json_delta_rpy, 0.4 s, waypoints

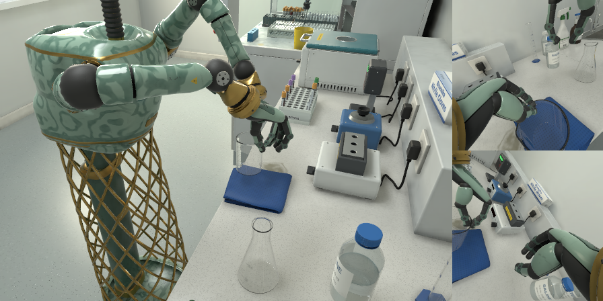R 495 -132 210, 7 5 -100, 84 53 9, 19, tips 13 24 104, 17 55 105, 3 55 105. L 448 -2 130, -5 -49 -87, -99 11 0, 0, tips 13 -35 104, 18 -46 104, 2 -43 104. Camera 612 -716 582, -29 79 -55, 94 34 0

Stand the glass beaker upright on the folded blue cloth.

{"right": {"position": {"x": 27.9, "y": -95.8, "z": 4.9}, "rotation": {"roll": -2.3, "pitch": 2.2, "yaw": -3.2}, "thumb": {"thumb_x": 0.0, "thumb_y": 0.1, "thumb_z": 0.0}, "index": {"index_x": 0.3, "index_y": 0.6, "index_z": -0.3}, "middle": {"middle_x": 0.0, "middle_y": 0.1, "middle_z": 0.0}}, "left": {"position": {"x": -3.9, "y": -4.2, "z": -26.6}, "rotation": {"roll": -0.3, "pitch": 0.3, "yaw": -0.1}, "thumb": {"thumb_x": 4.1, "thumb_y": -30.6, "thumb_z": -19.5}, "index": {"index_x": -1.8, "index_y": 20.5, "index_z": -11.8}, "middle": {"middle_x": 2.8, "middle_y": 12.2, "middle_z": -7.1}}}
